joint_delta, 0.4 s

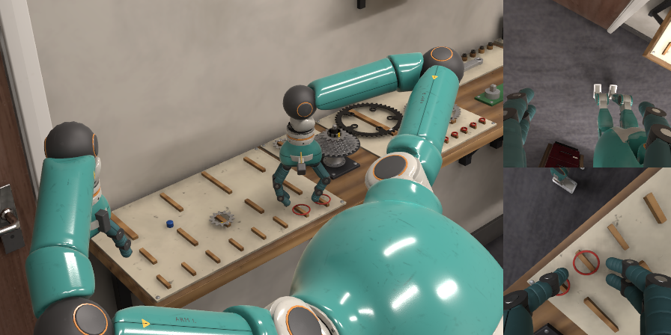R joints 101 115 -71 133 105 -80 12, 358 -360 890, 1 1 -100, 85 52 1, 46, tips 0 -32 145, 12 31 146, -12 31 147. L joints 159 88 -94 110 -53 105 -33, 399 252 1105, 0 0 -100, 0 -100 0, 126, tips 0 75 145, 12 -74 147, -12 -74 147. Torso joints 372. Base. Camera -331 964 1913, 44 -72 -53, -87 -50 -5

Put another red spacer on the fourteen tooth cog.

R493501496505490512498501t500500500i500500501m500500500 B500500500
